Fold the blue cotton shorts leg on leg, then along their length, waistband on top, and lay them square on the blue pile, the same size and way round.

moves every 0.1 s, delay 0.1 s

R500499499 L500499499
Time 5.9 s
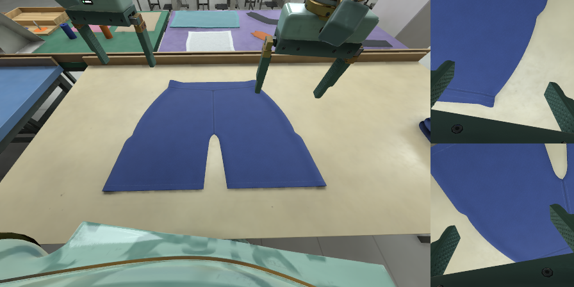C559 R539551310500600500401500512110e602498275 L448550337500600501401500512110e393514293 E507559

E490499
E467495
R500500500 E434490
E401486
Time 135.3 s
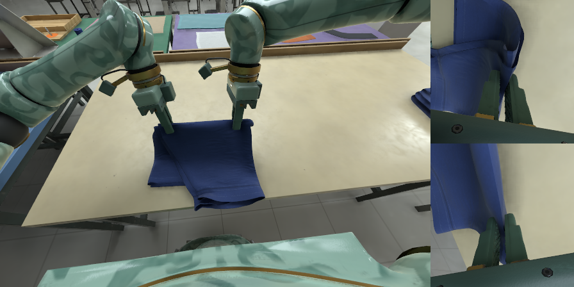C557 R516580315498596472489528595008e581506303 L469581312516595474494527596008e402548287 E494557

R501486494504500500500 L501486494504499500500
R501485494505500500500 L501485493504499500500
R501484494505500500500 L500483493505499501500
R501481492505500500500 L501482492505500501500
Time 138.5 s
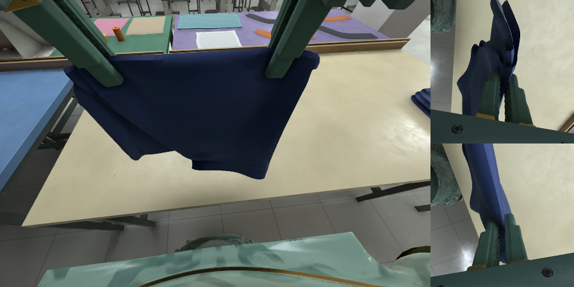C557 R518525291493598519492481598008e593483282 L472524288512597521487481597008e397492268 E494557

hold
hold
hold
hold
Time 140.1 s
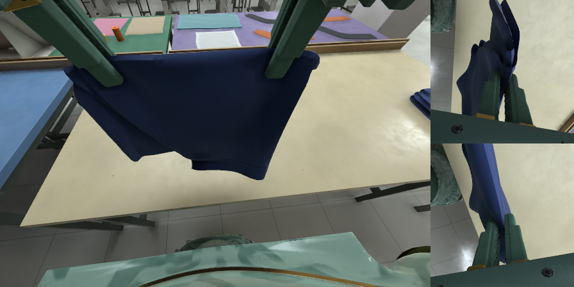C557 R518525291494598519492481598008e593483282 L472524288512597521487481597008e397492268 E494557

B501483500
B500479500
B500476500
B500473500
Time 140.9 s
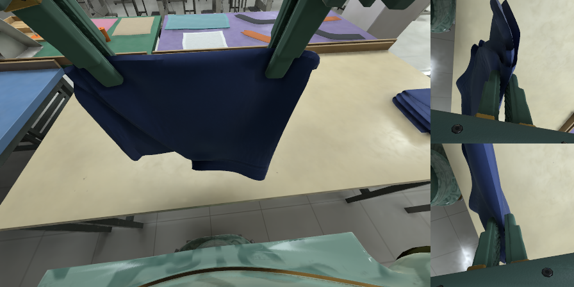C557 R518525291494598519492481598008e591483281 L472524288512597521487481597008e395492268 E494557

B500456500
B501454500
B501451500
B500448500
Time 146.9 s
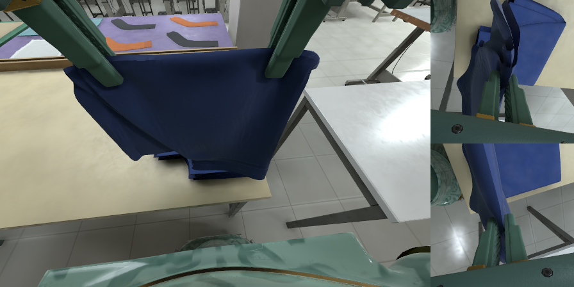C557 R518524291494598519492481598008e593483282 L472524288512597521487481597008e397492268 E494557

hold
R501503496 L500503496
R501506493 L500506493
R501507492 L501507492
R501507492501499500500 L501508492
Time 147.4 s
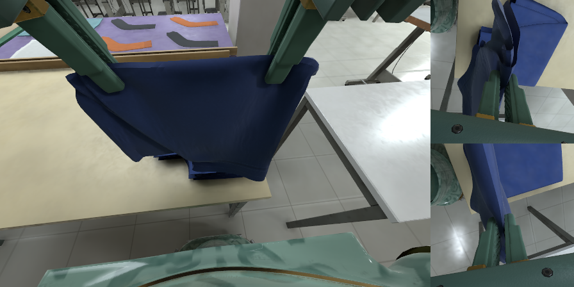C557 R518526290494598519492481598008e593483282 L472526286512597521487481597008e397492268 E494557

R501508493 L501509492
R501509494 L500509493
R501509494 L500509494
R500510495 L500510495
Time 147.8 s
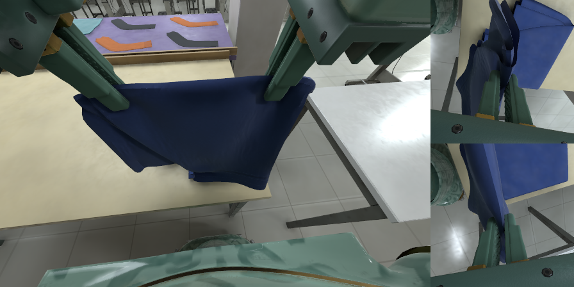C557 R519530287493598519491480598008e594485283 L473530283512597521487481597008e396493269 E494557

R500510497 L500511496
R500510499 L500510498
R500511501 L500511501
R500511504499500500500 L500511504
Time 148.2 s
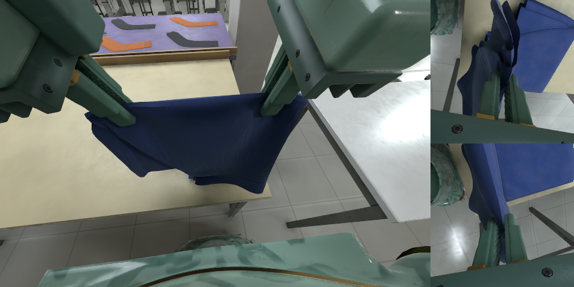C557 R519535286494598519491480598008e593486285 L473535282512597521487481597008e395495270 E494557

R500511507 L499512507499501499500
R499512509499500500500 L499512509
R498512511498500500500 L498512511498500500500
R499512513498500500500 L498512513498500500500
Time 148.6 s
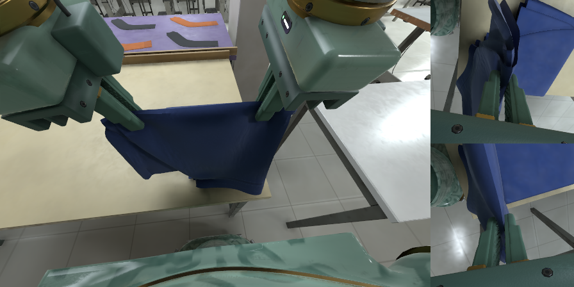C557 R518541289494598517491482598008e594489287 L473541285513597519488482598008e394500272 E494557

R499512515498500500500 L499512515498500500500
R499512515498500500500 L499512515498500500500
R498511515498499500500 L498511515498500500500
R498511514497500500500 L498511514498500500500
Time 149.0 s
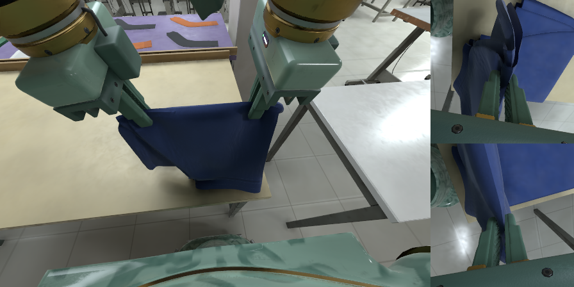C557 R518546295494599513491486599008e593494291 L472546291513598515488487598008e394506276 E494557

R498510514497500500500 L498510515497500500500
R499510515497500499500 L499510515497501499500
R499508516497500499500 L499509515497501499500
R498508516496500500500 L498509516496500500500
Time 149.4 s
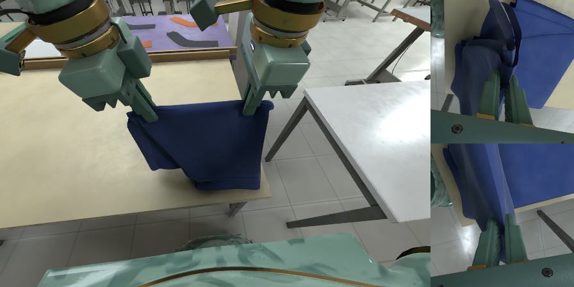C557 R517551302494600508490491599008e592497294 L471551298514599510489491599008e394512278 E494557

R498508516496500500500 L498508516496500500500
R498509516496499500500 L499509516496501499500
R498509516496499500500 L499509516496501499500
R498510515496500499500 L498510515496501500500
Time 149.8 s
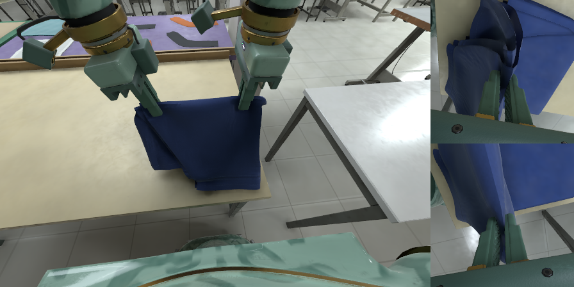C557 R516556310495600501490498599008e590501297 L470556306514599503489498599008e395516281 E494557

R498510515496500499500 L498510515496500500500
R498511514495500500500 L499511514495500499500
R499512513495500500500 L499512513495501499500
R499512513495500500500 L499512514496501499500
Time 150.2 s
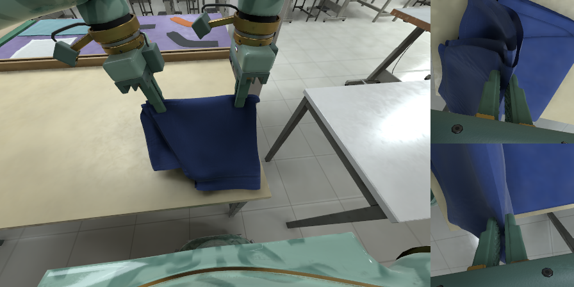C557 R516561317496600494490505599008e587504300 L470561313515599496490506599008e398521284 E494557

R499512513495500499500 L499512513496501500500
R498512512495499499500 L499512512495501500500
R498512512495499500500 L498513512495500499500
R499513512495500500500 L499512512495500499500
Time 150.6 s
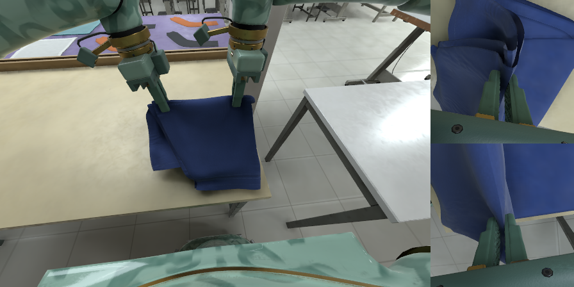C557 R515566323497599486489514598008e583508303 L469567319515598488492513599008e401525287 E494557

R499513512496500500500 L499512512495501500500
R499512511496500499500 L499512511495501500500
R499511511495500499500 L499512511496500499500
R498511511495500500500 L499511511496500499500
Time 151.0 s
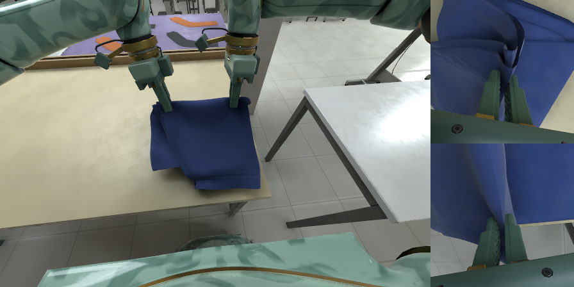C557 R514573328497598479489521597008e579512305 L468573324516597480493522597008e405529289 E494557

R498511511496500500500 L499510511496501500500
R499510511496500499500 L499510511496501500500
R499509510496499499500 L499510510496501499500
R499509510496499500500 L499509510496500499500
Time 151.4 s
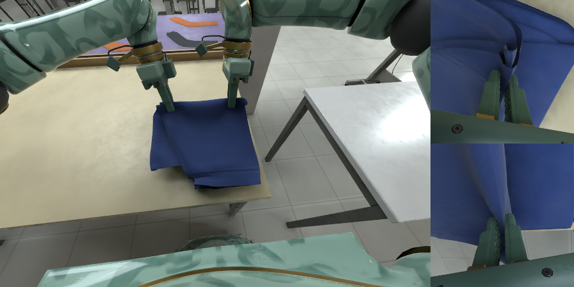C557 R514578333498596471489528595008e573516308 L468578330516595473494528596008e409532292 E494557

R499510510496500500500 L499509510496500500500
R499509509496500500500 L500508509497501500500
R499508508497500499500 L499508508497501500500
R499507508497500499500 L499508508497500500500
